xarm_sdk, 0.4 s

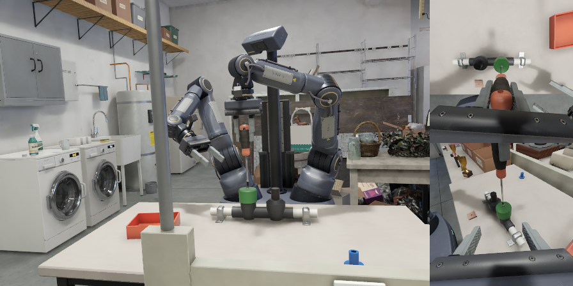R 353 -196 188, 37 76 -53, 90 -44 0, 77. L 427 -71 269, 0 1 -100, -11 -99 -1, 32. Base. Camera 1521 81 373, -97 -22 -10, -22 97 -5
right.set_servo_cartesian([353.2, -195.5, 187.6, -179.9, -57.9, 63.7])
right.set_gripper_position(593)
left.set_servo_cartesian([427.0, -70.6, 269.5, -179.5, -0.1, -6.4])
left.set_gripper_position(247)
base.move(0.0, 0.0, 0.0)

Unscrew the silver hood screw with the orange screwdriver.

left.set_servo_cartesian([426.7, -70.5, 264.0, -179.8, -0.2, 5.3])
left.set_gripper_position(184)
base.move(0.1, -0.1, 0.0)
